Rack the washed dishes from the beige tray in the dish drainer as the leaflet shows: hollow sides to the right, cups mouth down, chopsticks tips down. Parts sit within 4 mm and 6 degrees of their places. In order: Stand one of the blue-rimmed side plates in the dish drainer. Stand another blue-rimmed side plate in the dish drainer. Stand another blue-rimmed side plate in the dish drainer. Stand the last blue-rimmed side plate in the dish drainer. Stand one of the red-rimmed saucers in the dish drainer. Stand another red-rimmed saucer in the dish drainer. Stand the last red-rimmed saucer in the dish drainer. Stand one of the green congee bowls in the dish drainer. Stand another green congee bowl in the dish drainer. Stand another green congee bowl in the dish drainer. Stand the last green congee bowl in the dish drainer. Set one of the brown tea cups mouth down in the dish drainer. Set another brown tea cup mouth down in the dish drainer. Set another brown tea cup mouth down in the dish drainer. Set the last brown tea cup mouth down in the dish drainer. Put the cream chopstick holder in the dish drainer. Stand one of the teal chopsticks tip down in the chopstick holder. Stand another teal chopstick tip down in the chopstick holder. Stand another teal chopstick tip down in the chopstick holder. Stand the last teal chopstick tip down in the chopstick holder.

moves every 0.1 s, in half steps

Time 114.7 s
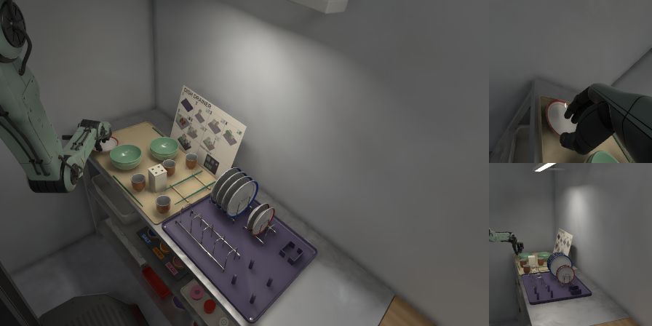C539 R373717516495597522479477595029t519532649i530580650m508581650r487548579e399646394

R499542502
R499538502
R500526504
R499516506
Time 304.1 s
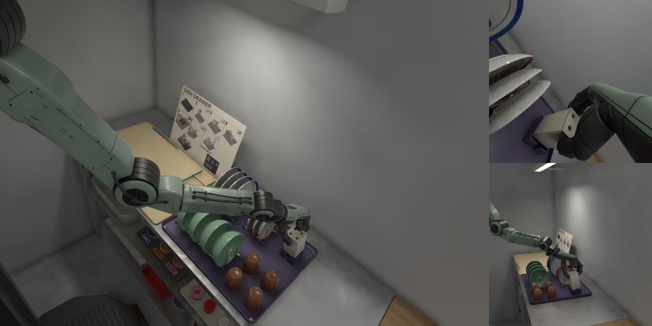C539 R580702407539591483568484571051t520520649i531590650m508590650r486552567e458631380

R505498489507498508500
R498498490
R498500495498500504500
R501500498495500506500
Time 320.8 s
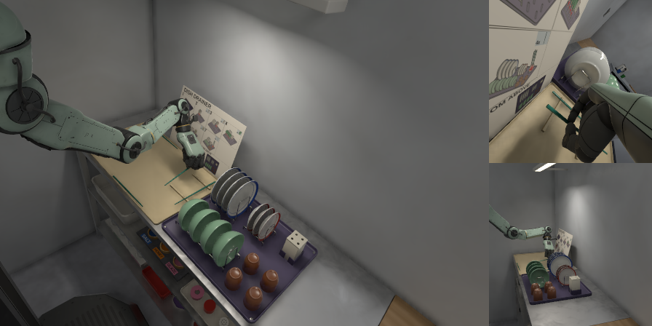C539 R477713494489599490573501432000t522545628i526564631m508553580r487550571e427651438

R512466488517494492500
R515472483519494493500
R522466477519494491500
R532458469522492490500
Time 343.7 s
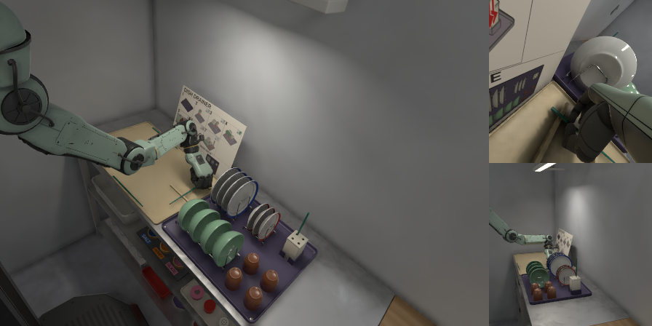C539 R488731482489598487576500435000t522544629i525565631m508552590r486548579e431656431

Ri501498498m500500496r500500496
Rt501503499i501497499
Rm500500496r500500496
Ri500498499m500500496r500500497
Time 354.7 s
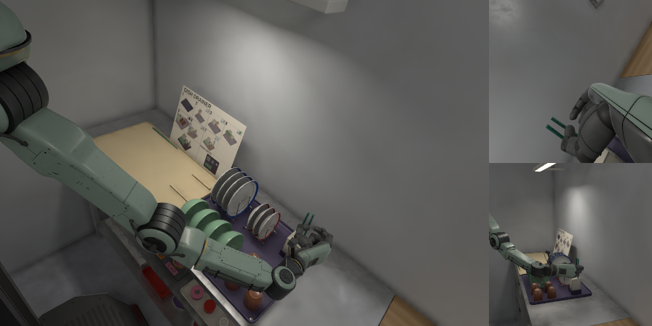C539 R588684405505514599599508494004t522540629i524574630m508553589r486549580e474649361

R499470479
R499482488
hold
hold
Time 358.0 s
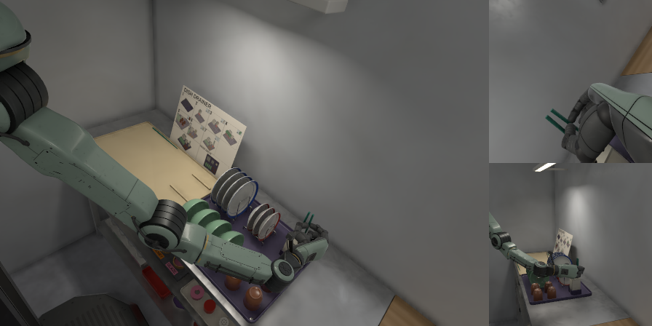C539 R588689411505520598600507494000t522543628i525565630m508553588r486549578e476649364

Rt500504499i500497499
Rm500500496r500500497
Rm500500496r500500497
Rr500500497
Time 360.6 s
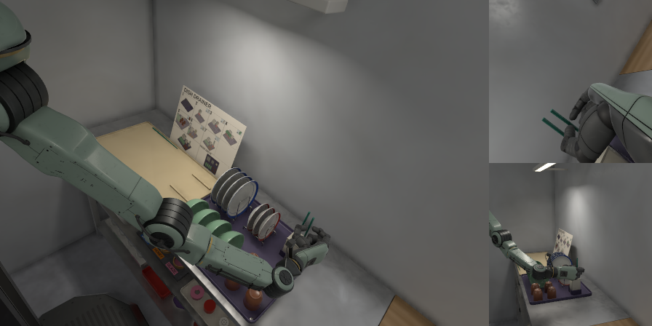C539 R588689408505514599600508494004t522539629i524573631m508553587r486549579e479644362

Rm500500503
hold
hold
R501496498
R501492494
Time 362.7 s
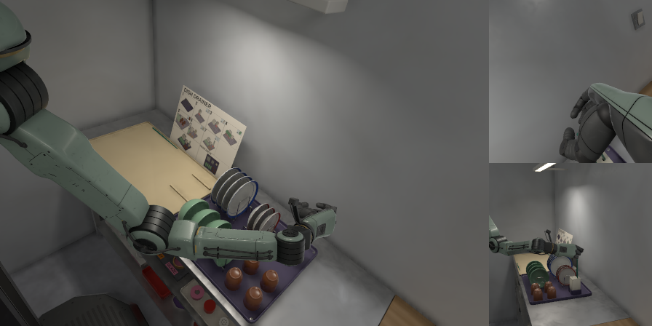C539 R581664412498545590600494506012t522534629i523578630m508553589r486548580e469655364

R432474557469486486500t500493500i499506500
R421484560471486487500t501497500i500503500
R408496565470486488500t500496500i499504500
R399506566472486489500t500498500i500502500
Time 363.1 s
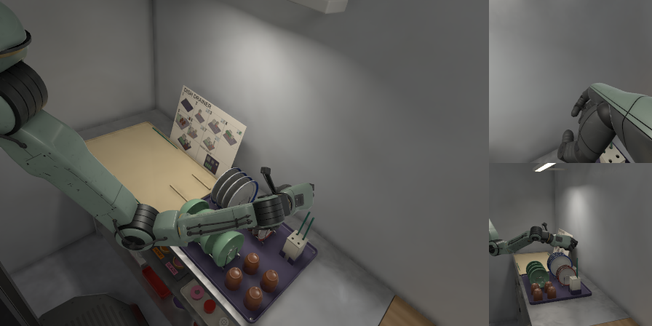C539 R562662425496565576598486517020t522529629i523584630m508553589r486548580e458663371

R397512565476488489500t499494500i499506500
R397520565478488490500t500498500i500502500
R396524562477488492500t500496500i500504500
R395528559479490493500t500498500i500502500
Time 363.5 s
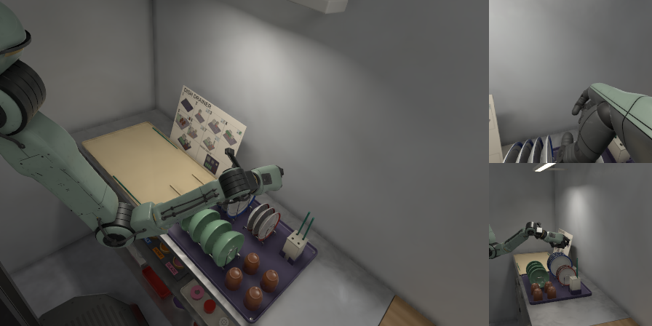C539 R539667438497578563595482526027t522524629i522588631m508553589r486548580e442672377

R396532558481490493500t499495505i499505504
R396534558483490494500t499498501i499502501
R397534556483490494500t498496506i498504506
R398536554483492494500i499502504
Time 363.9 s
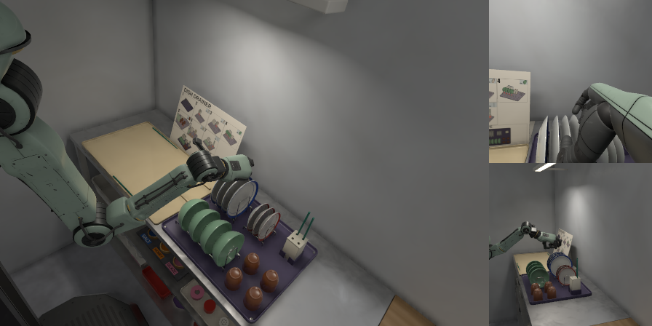C539 R516675450498586551592481535033t520520633i521593635m508553589r486548580e425677379

R396536553485492495500t497494510i499505509
R397538551485492493500t498498503i500501502
R398540549485492493500t498496506i499503506
R398540548486492496500t501499502i500501502
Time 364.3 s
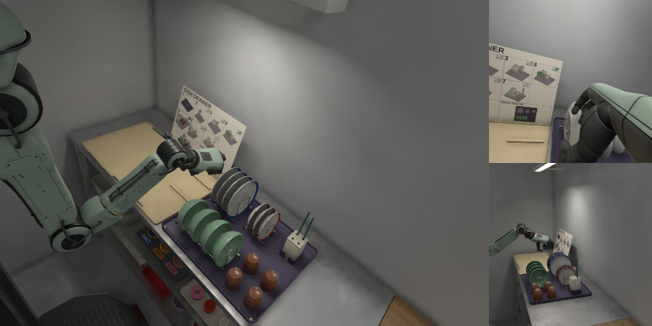C539 R493684460501592540589481541040t518515641i520597642m508553589r486548580e409680376

R402540545486494496500t501496507i499505508
R407540543488494497500t501496506i500502506
R408538541488494497500t500497505i500503505
R409538539489494495500t501499503
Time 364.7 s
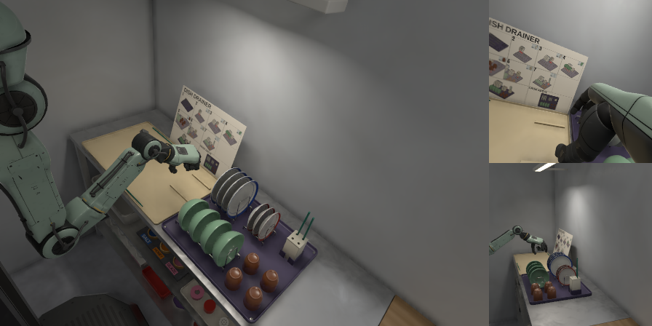C539 R472692469503595531587482547046t519511648i519601649m508553589r486548580e402680371

R409540539489494495500t502499501
R406540540490494498500t503498501
R405540538490494498500t499499500
R406542536488494497500
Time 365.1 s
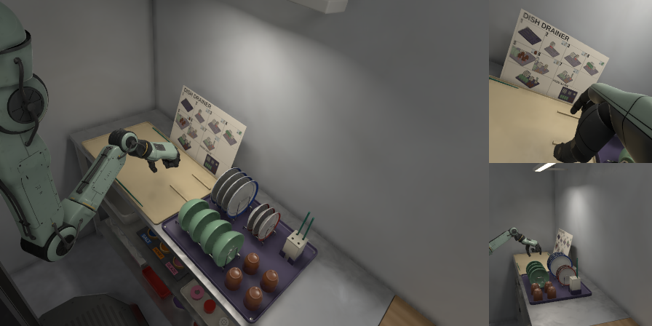C539 R451702477506597523584483551048t520510649i519602650m508553589r486548580e401680367

R404544535488494497500
R400544535488494497500
R402542531488496497500
R407538525490496498500
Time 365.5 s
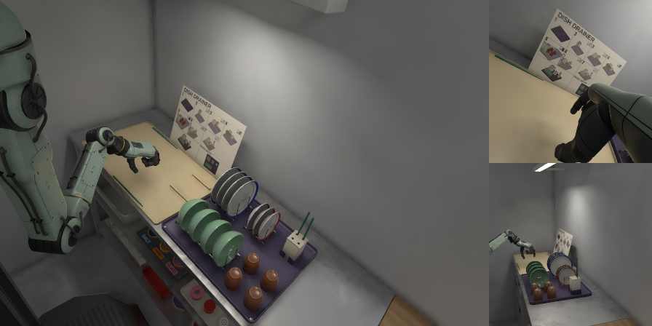C539 R429711484510598514582484555048t519510649i519602650m508553589r486548580e402680371

R416534518491494500500
R433528511491496500500
R448520502494498499500
R460512497496498500500
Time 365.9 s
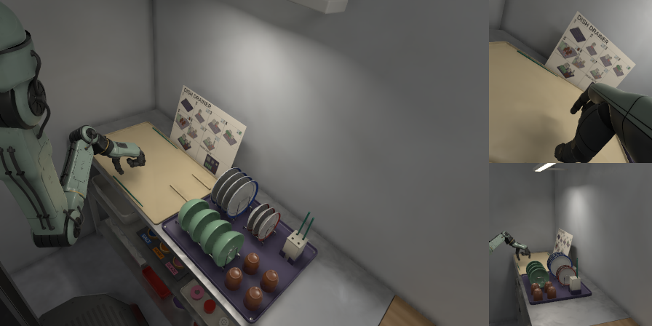C539 R415717486512599509580485558048t519510649i520602650m508553589r486548580e401680376

R472508494
R486504496499498502500
hold
hold
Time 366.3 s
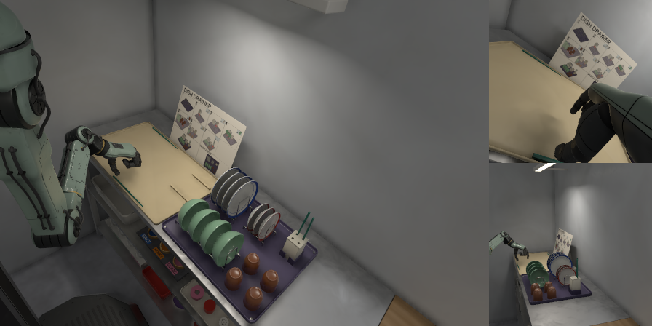C539 R412718485511599508580486559048t519510649i519602650m508553589r486548580e401680376

R499516497
R499530493
R499530493
R498522495
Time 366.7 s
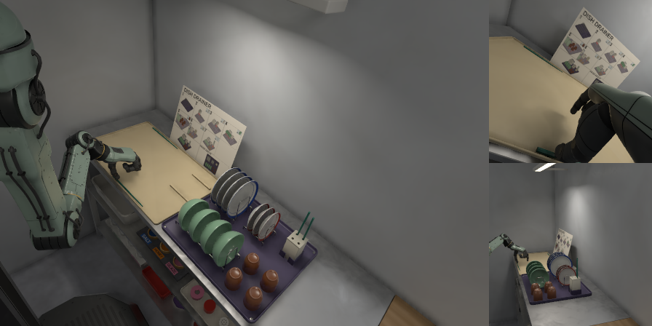C539 R412723484511599508580486559048t519510649i519602650m508553589r486548580e401680374

R499516497
R501512498
R504506502
R507504508t500499500
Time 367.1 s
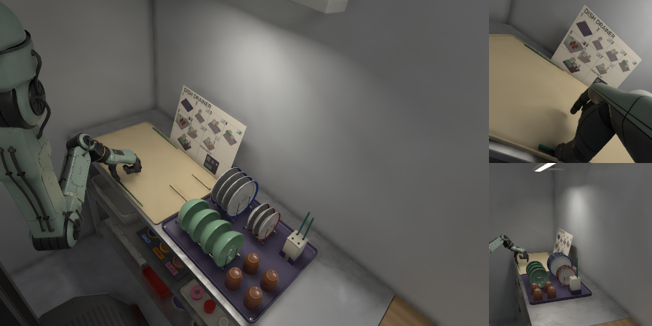C539 R412725484511599508580486559048t519510649i520602650m508553589r486548580e401680374

R512504512
R517504517t501500500
R523504526
R530504534t501501500
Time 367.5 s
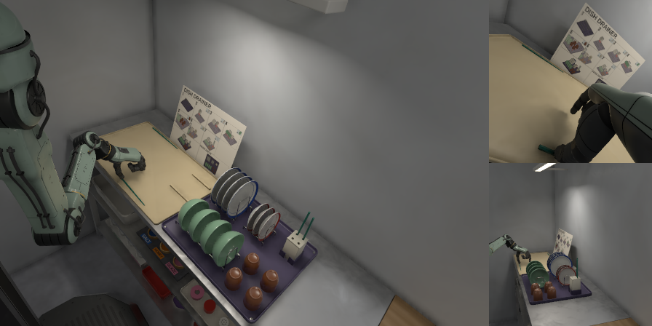C539 R416725489510599508580487559049t519509648i520602650m508553589r486548580e401680377

R534504536t501502500
R533500533
R521494521t501503500
R508484511
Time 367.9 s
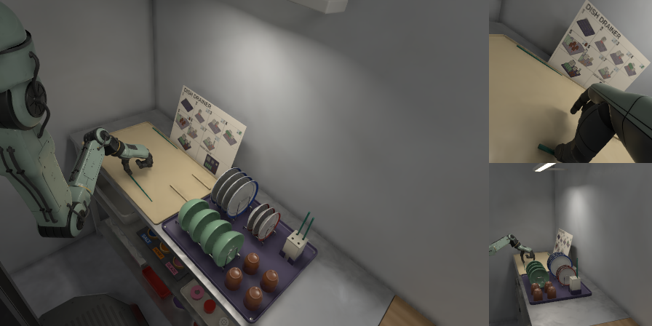C539 R422724494510599508580487559047t520511648i520602650m508553589r486548580e401679383

R501472503t500501500
R497470496t500499500
R497482496
hold
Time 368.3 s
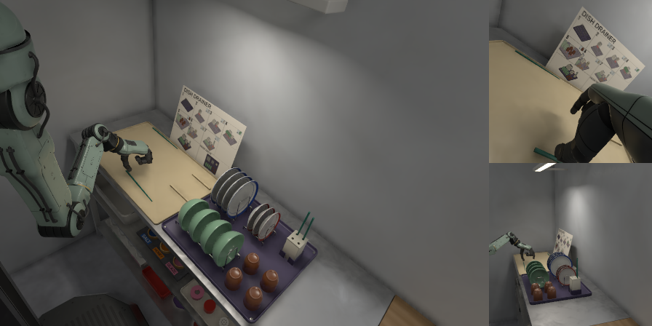C539 R422719494511599509580486559047t520510648i519602650m508553589r486548580e401679383

hold
hold
R497494496497500501500t500501499i500498497
R494488495494502499500t500504494i500494491
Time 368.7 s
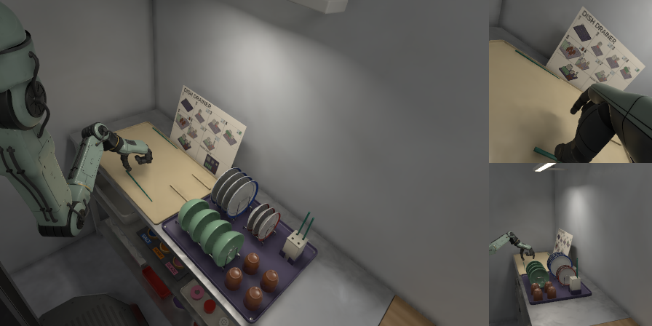C539 R421718494511599507580487559046t520511648i520600648m508553589r486548580e401679384

R494488495494504499500t501509486i501492486
R494492495496504500500t502511482i501496491
R494494495493502501500t502509486i502496490
R494498495493502501500t501508493i501495493
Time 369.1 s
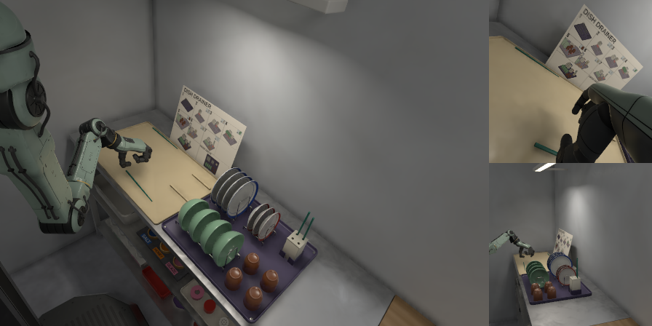C539 R420717492511599502581490557029t522524630i521591633m508553589r486548580e400679386

R494502493493504501500t500507498i501492495
R491508491491506500500t500508500i501491499
R485518489488506501500i501490500
R483528485486508502500t500504500
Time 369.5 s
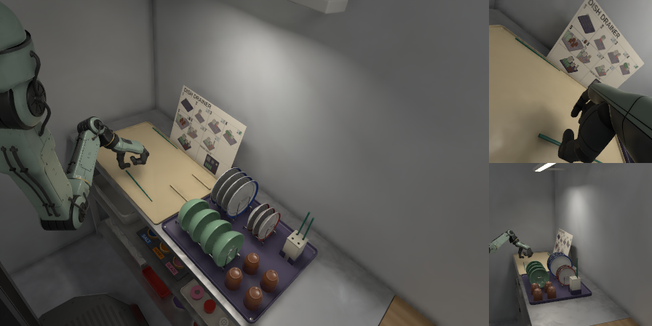C539 R417720490510599494584495554015t522532629i523580631m508553589r486548580e400679388

R483530483484508501500t500505500i501495500
R484526486484508501500t500497500i500499500
R491516491t500498499i500497499m500500497r500500497
Rt500498500i500498500m499500500r501500500
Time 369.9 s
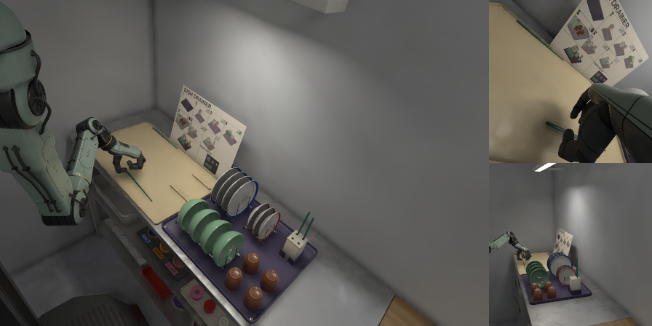C539 R414724487509598485586500550013t522532628i523576630m508553588r486548578e399678392

Rt500504500
Rm500500502r500500502
hold
Rt500501499i500497499m500500499r500500499
Rt500499500i500499500m500500501r500500499
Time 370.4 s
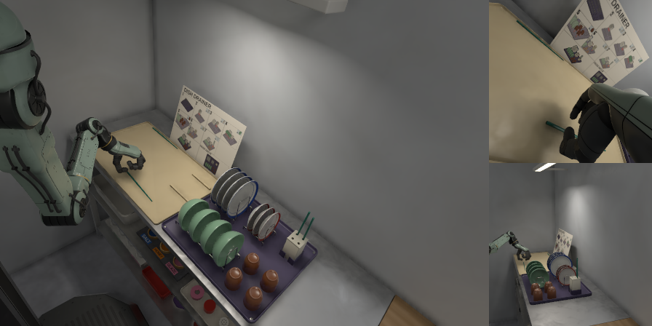C539 R415724487509599485586500551008t522536628i524574630m508552589r487548580e399678392

Rt500499500m500500501
Rt500502499i500498499m500500499r500500499
Rt500501500i500501500m500501500r500500501
Ri500499500r500500501
Rt500501501i500501501m500500501
R499504497500488500500
R498506495500474500500
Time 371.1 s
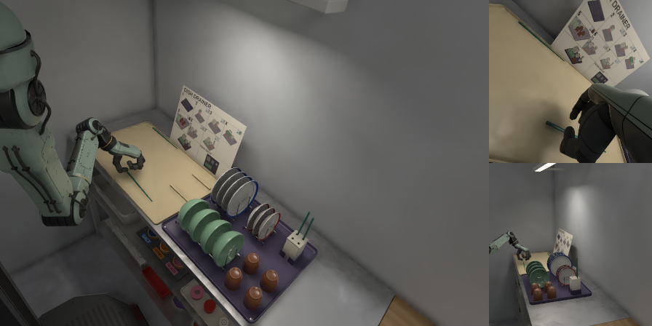C539 R414725487509599486584500554007t522537629i524575631m508553590r487548580e399678391

R500508491500470500500
R501506494500474500500
R500504496500486500500
R500500500500496500500
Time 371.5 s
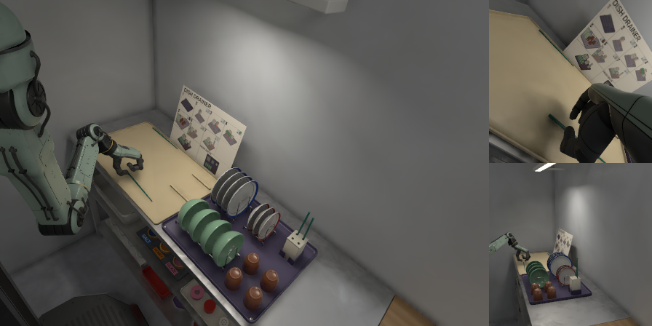C539 R414726486512598487573500568007t522537629i524575631m508552590r487548580e400679385

hold
hold
R501516498
R501528498
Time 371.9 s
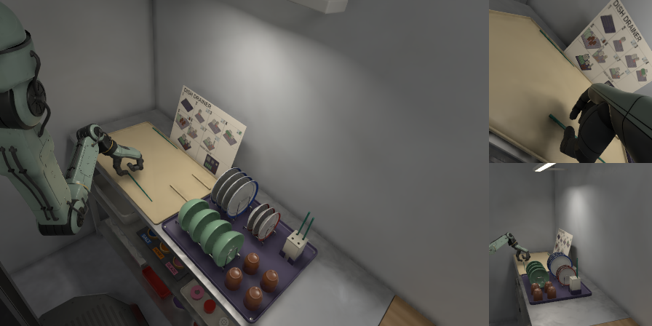C539 R414727486512598487573500568007t522537629i524575631m508552590r487548580e400679384

R500526500500498500500
R500518500
R501512498
R501510498
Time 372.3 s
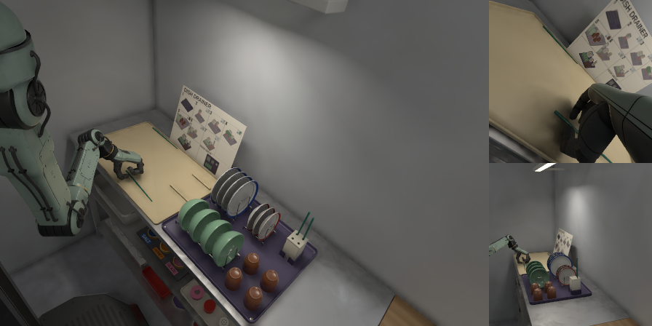C539 R414732486512598487572500569007t522537629i524575631m508552590r487548580e400679384

R500506500
hold
Rt500501500i500499500
Rt500505500i500495501
hold
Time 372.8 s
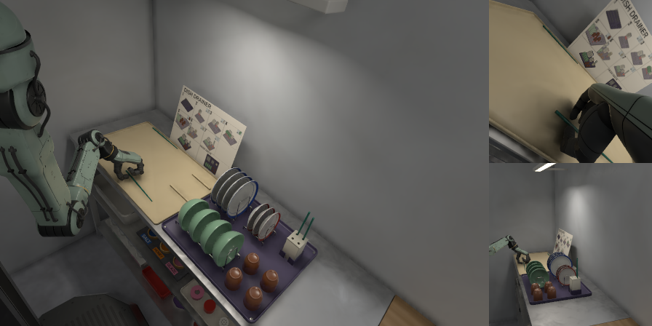C539 R415732486512598487573500569005t522539629i524573630m508552590r487548580e400679384

Ri500496501
Rt500503500i501495500
Rt500503500i501495500
Rt500504500i501495500
